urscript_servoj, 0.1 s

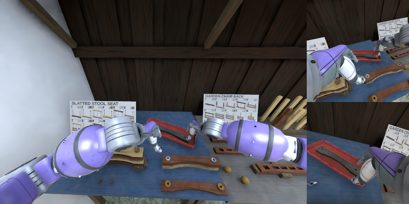R joints 74 54 -89 102 35 -49 90, 515 -187 955, 8 29 -95, 97 -26 0, 28, tips 15 17 124, 15 77 126, 6 44 74, -10 40 66. L joints 52 33 -55 135 31 -88 83, 369 -12 1077, -1 -45 -89, -100 1 1, 37, tips 15 -11 124, 15 -82 125, 6 -43 74, -10 -41 66. Torso joints 534. Base. Head 2 33. Camera 100 3 1449, 84 3 -55, 4 -100 0
servoj([1.2935, 0.9399, -1.5534, 1.7845, 0.6104, -0.8597, 1.5643]) # right
rq_move(180) # right
set_thumb([0.015, 0.017, 0.124]) # right
set_index([0.015, 0.077, 0.126]) # right
set_middle([0.006, 0.044, 0.074]) # right
set_ring([-0.010, 0.040, 0.066]) # right
servoj([0.9010, 0.5772, -0.9519, 2.3613, 0.5417, -1.5359, 1.4544]) # left
rq_move(157) # left
set_thumb([0.015, -0.011, 0.124]) # left
set_index([0.015, -0.082, 0.125]) # left
set_middle([0.006, -0.043, 0.074]) # left
set_ring([-0.010, -0.041, 0.066]) # left
set_torso([0.534])
set_base([0.000, 0.000, 0.0000])
set_head([0.0351, 0.5770])

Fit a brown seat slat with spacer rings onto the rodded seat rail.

servoj([1.2597, 1.1405, -1.5760, 1.8925, 0.6623, -0.6768, 1.4677]) # right
set_thumb([0.015, 0.018, 0.124]) # right
servoj([0.8403, 0.5429, -1.0180, 2.3010, 0.4261, -1.4675, 1.4527]) # left
rq_move(156) # left
set_thumb([0.015, -0.010, 0.124]) # left
set_index([0.015, -0.083, 0.125]) # left
set_ring([-0.010, -0.040, 0.065]) # left
